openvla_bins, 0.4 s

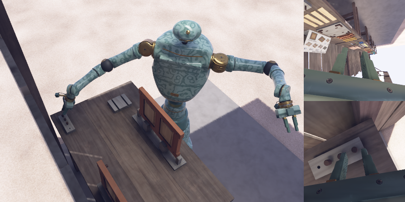R -624 73 1877, -48 69 54, -36 -71 60, 30. L 740 150 1391, 22 97 -8, 96 -23 -13, 30. Base. Camera 2388, 4 -66 -75

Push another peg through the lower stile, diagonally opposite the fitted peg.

119 145 142 128 128 128 71 128 128 128 128 128 128 69 128 128 128
